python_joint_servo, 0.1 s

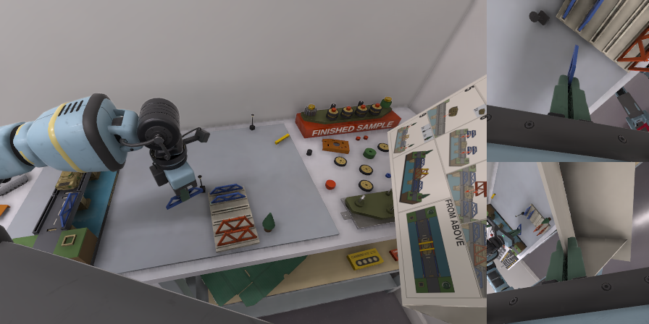R joints 127 62 -83 79 -56 101 -146, 479 -365 1256, 5 51 -86, -7 -86 -51, 3. L joints 87 54 -78 118 -101 92 22, 411 244 958, 0 -1 -100, -65 -76 1, 3. Torso joints 482. Base. Head 15 46. Camera 137 21 1405, 67 18 -72, 26 -97 0
right.servo_j([2.220, 1.084, -1.451, 1.386, -0.981, 1.767, -2.551])
right.gripper.move(0.003)
left.servo_j([1.521, 0.945, -1.354, 2.057, -1.757, 1.602, 0.379])
left.gripper.move(0.003)
torso.move(0.482)
base.move(0.000, 0.000, 0.000)
head.move(0.262, 0.803)

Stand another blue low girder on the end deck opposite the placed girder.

right.servo_j([2.221, 1.085, -1.449, 1.385, -0.979, 1.767, -2.551])
left.servo_j([1.517, 1.082, -1.340, 2.110, -1.724, 1.593, 0.457])
